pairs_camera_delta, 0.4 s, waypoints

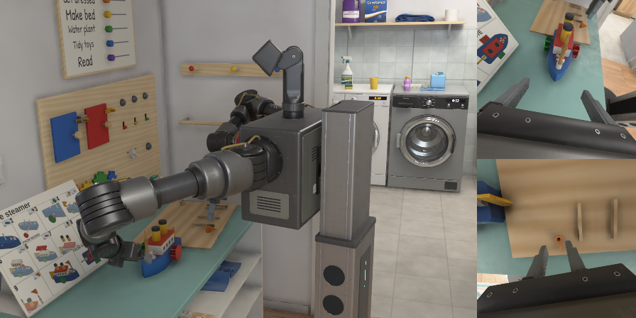R -105 211 1971, -24 93 27, 8 -26 96, 35. L -320 295 1571, 20 39 90, 97 5 -24, 101. Base. Camera 792, -2 -97 -26

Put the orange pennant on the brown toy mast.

R: position x=+3 y=+0 z=+5 rotation rx=+0.1 ry=+0.1 rz=-0.1 | L: position x=+0 y=+0 z=+0 | base forward=+0 left=+0 turn_left=+0.0
